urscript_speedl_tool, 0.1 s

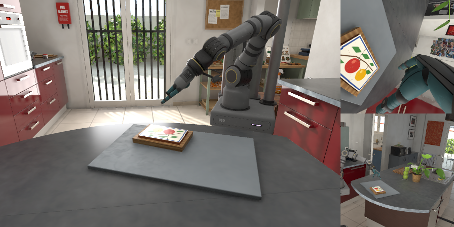R 4 223 778, -51 73 46, -54 15 -83, 60, tips 13 -11 103, 13 88 104, 5 36 62. Base. Camera 401, 0 35 94, 100 -1 0

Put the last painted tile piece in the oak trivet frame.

halt
